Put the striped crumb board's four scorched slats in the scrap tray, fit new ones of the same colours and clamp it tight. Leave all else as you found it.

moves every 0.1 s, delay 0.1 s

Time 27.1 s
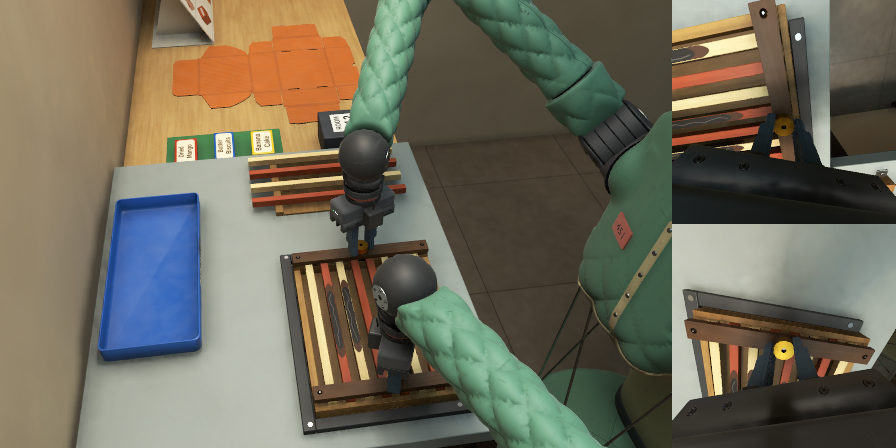C542 R512729488500600500585500553025e551624598 L524729413500600500477500403025e601678313

hold
R501499501500488500500 L501499501500488500500
R501499501500467500500 L501499501500466500500e497496503
R501499501500452500500 L501499501500451500500
R501499501500448500500e486524506 L501499501499447500500e498493503
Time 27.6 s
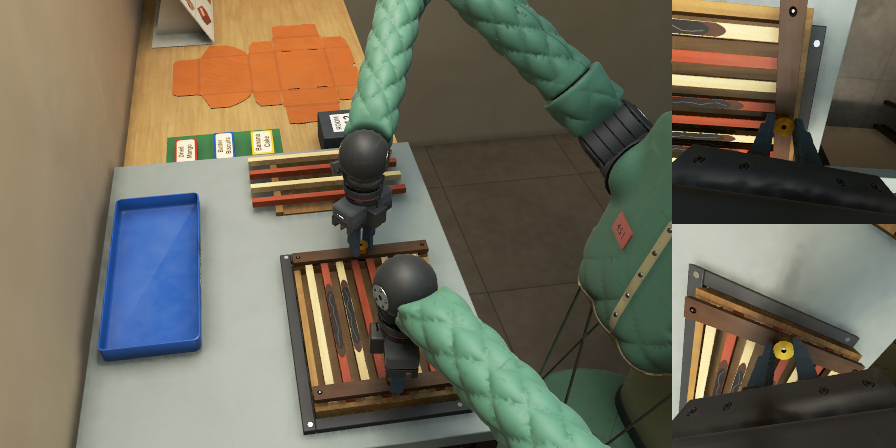C542 R512729488500600500555500584025e548630602 L524729413500600500520500402025e601676313

R500499500500447500500 L501499501499447500500
R500499500500447501500 L501499501500447500500e497493504
R501499500500448501500 L501499501500447500500
R501499500500447500500e488521502 L501499501500447500500
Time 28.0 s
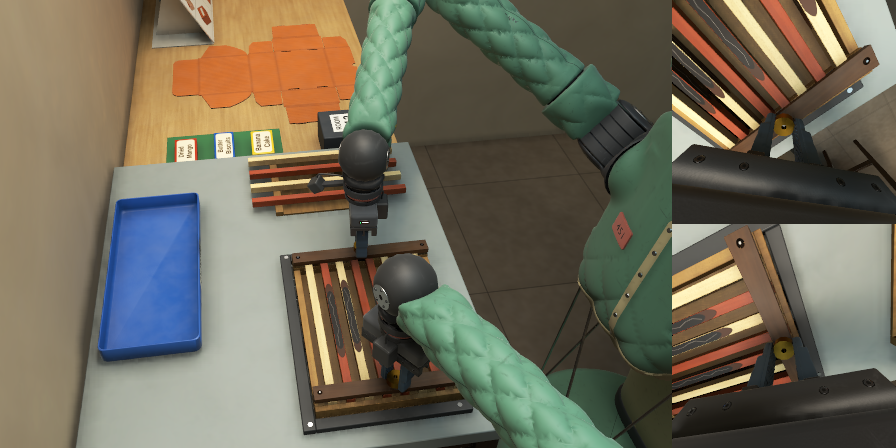C542 R512729488500600500487500599025e545636605 L524729413500600500580500439025e602673313

R501499500500448500500 L501499501500448500500e497493504
R501499500500447500500 L502499500500446500500
R501499500500446500500e490521502 L502499501500446500500e497493503
R501499500500447500500 L502499501500447500500
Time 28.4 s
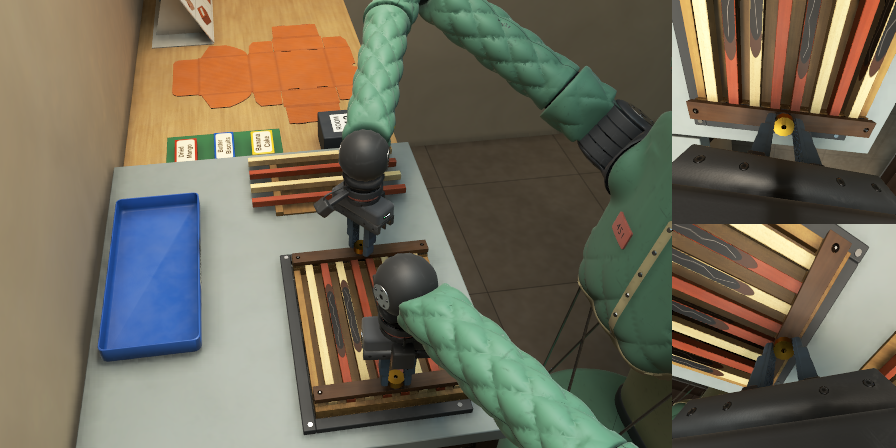C542 R512729488500600500419500559025e542645608 L524729413500600500599500516025e602669314

R501499500500448500500e491518501 L502499501500447500500e497492504
R501499500500448500500 L502499501500447500500
R501499500500447500500e492517500 L502499501500447500500e498492504
R501499500500447500500 L501499501500447500500
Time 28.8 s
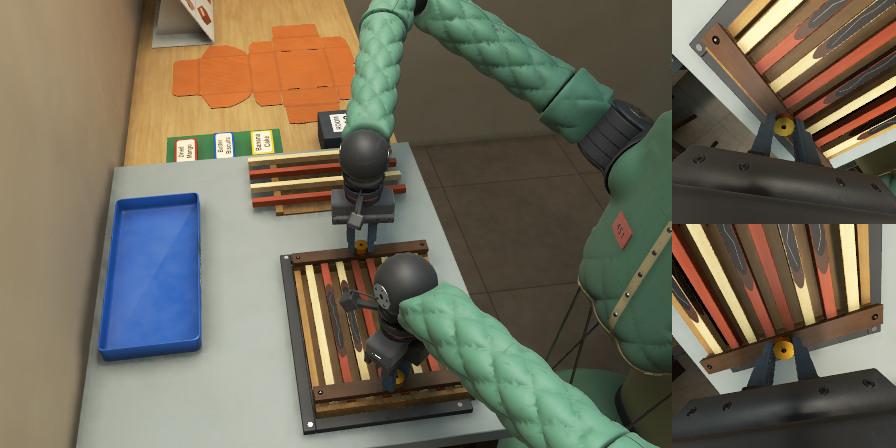C542 R512729488500600500401500483025e539652610 L524729413500600500556500583025e603665315

R501499500500447500500e492517499 L501499501500447500500e497492504
R501499500500446500500 L501499501501445500500
R501499500500445500500e493515499 L501499501501445500500e498491505
R501499500500445500500 L501499501500445500500
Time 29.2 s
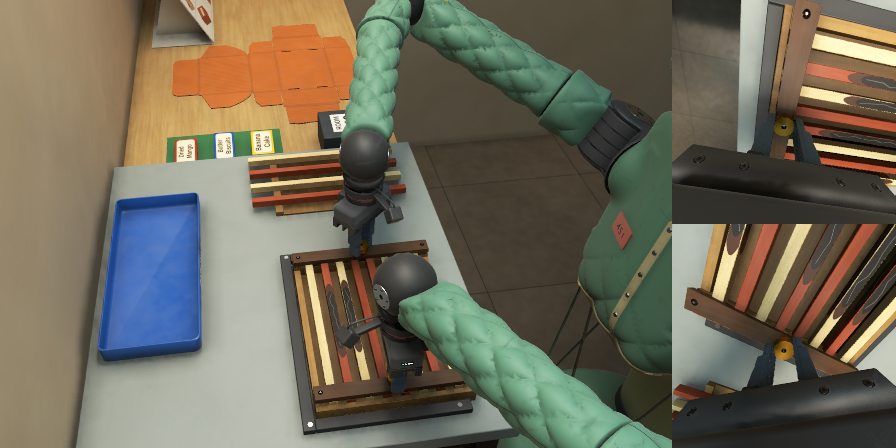C542 R512729488500600500453500412025e537659611 L524729413500600500469500595025e604659316

R501499500500444500500e493515499 L501499501500443500500e498490505
R501499500500444500500 L501499501500443500500
R501499500500444500500e494515498 L501499501500444500500e497489506
R501499500500444500500 L501499501500445500500
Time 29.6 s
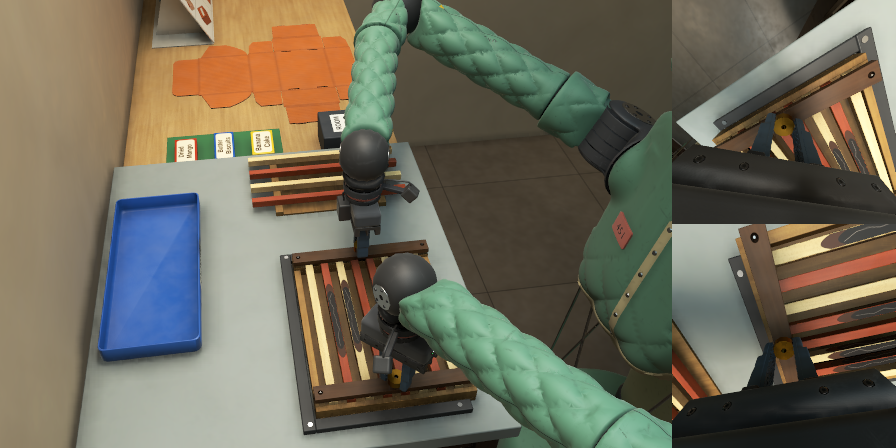C542 R512729488500600500525500403025e535664612 L524729413500600500412500548025e605656318

R501499500500444500500e494513498 L501499502500445500500e498488507
R501499501500462500500 L501499502500462501500
R501499501500483500500 L501499502500483501500
hold
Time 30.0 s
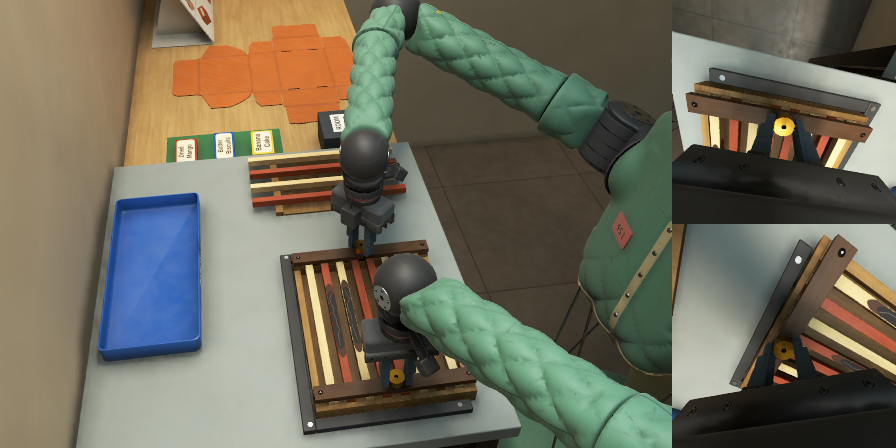C542 R512729488500600500580500440025e534668612 L524729413500600500401500484025e606650320

hold
L501499501500500500500
hold
hold
hold
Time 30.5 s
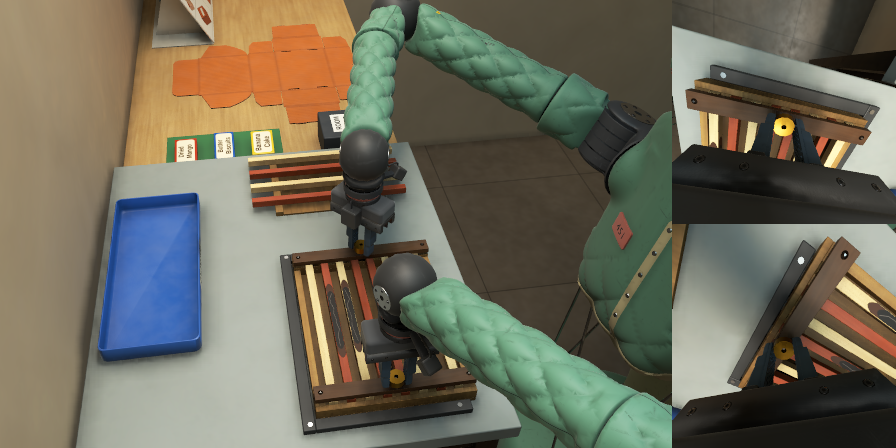C542 R512729488500600500580500441025e534668612 L524729413500600500402500482025e606650320

L501499501500500500500
hold
hold
hold
R501499501500500500510 L501499501500500500510
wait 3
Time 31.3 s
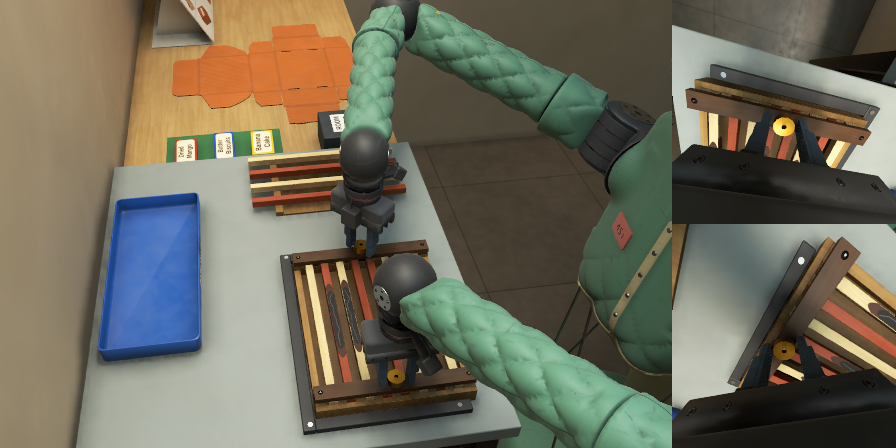C542 R512729488500600500580500440035e534668612 L524729413500600500402500482035e606650320

R501498500500502500500 L501498500500502500500
R501498500500518500500 L501498501500518501500
R501499500500537500500e499495496 L500498501500538501500
R501499500500549500500 L501499501500550500500
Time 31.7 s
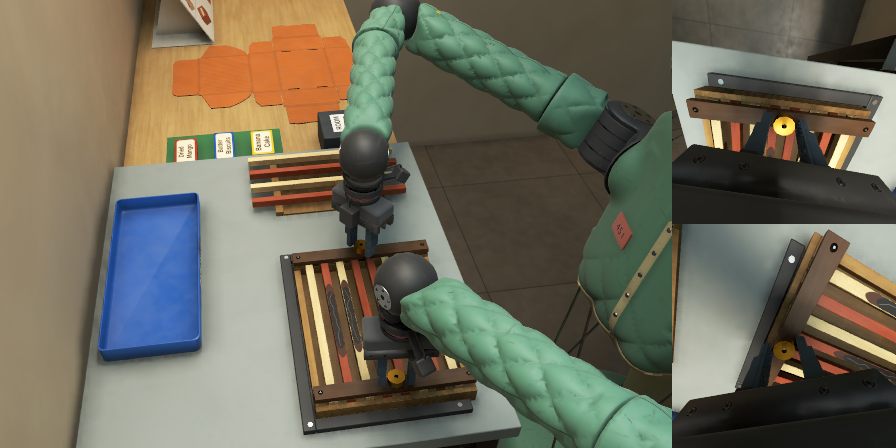C542 R512729488500600500567500426035e534668612 L524728413500600500400500501035e606651319

R501499500500554500500e501491496 L501499500500554500500e493514498
R501499501500556500500 L501499500500555500500
R501497501500555500500e501490496 L501498500500555500500
R501498500500556500500 L501499501500556500500
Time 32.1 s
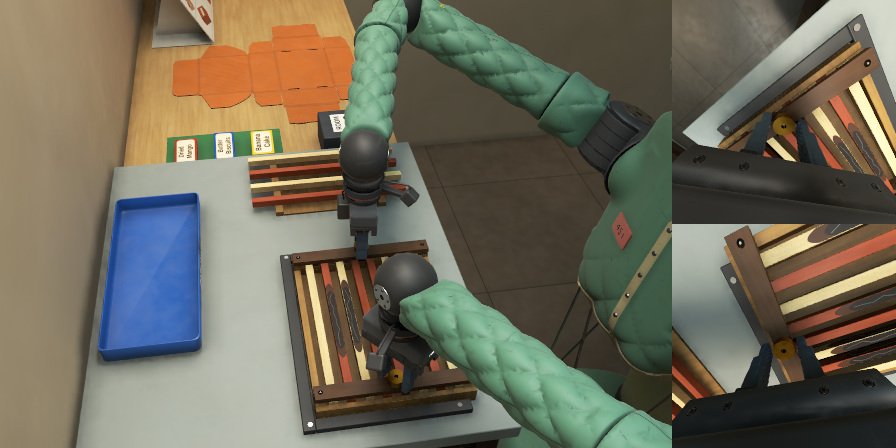C542 R512729488500600500493500400035e536663612 L524729413500600500432500573035e605656317

R501499500500556500500e501488494 L501499501500556500500e493513499
R501500501500555500500 L501499500500556500500
R501498501500555501500e502488495 L501499500500556500500e494512499
R501498500500556500500 L500499501500555501500
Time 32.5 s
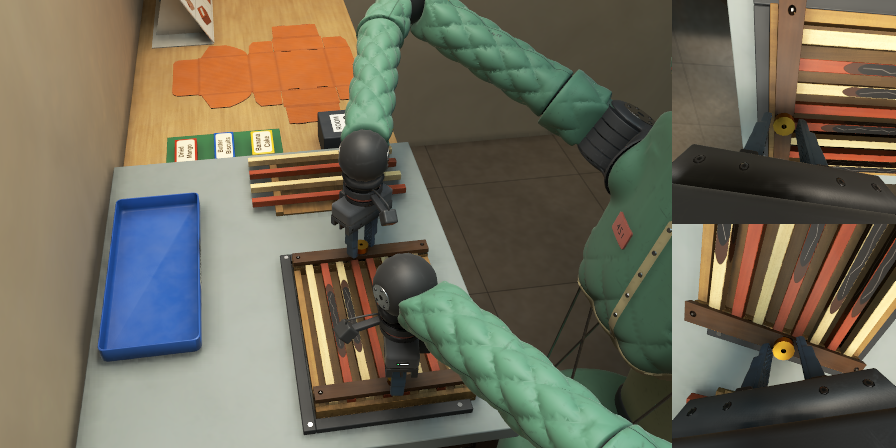C542 R512729488500600500415500448035e538655610 L524729413500600500521500598035e604663315

R501498501500556500500e502487494 L501498501500556501500e494512500
R501499501500555500500 L501498501500556500500
R501498500500556501500e503486493 L501499501500556500500e493512500
R501499500500555500500 L501499500500554500500
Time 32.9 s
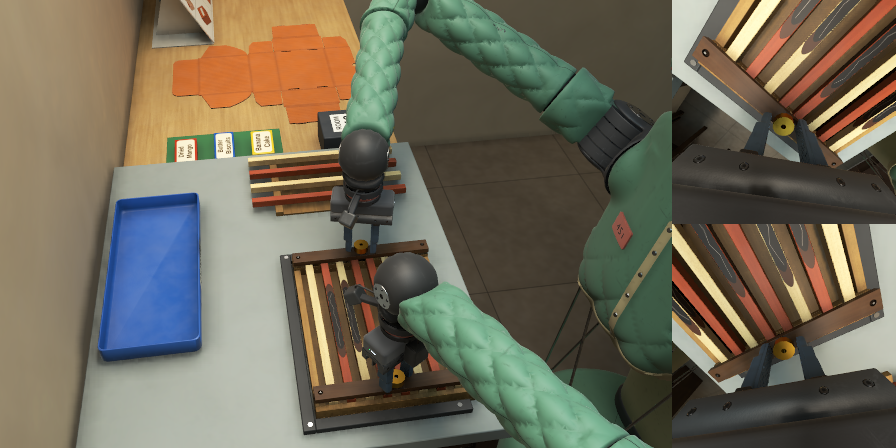C542 R512729488500600500404500529035e540649609 L524729413500600500587500549035e603667314

R501498500500556500500e503485492 L501498500500556500500e494511500
R501499501500555500500 L501499501500556500500
R501499501500555501500e504484491 L501499501500555500500e494510501
R501499501500556501500 L501499501500556500500
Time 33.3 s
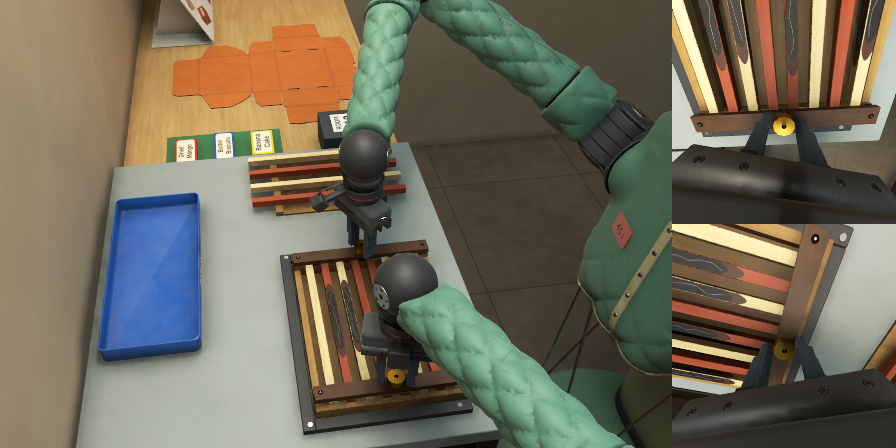C542 R512729488500600500458500591035e543641606 L524729413500600500595500467035e602671314

R501498501500556500500e505482488 L501498501500556500500e494510501
R501499501500555500500 L501498501500554500500
R500498500500555500500e505481486 L501499501500555500500e494510501
R501498500500555500500 L500499500500556501500
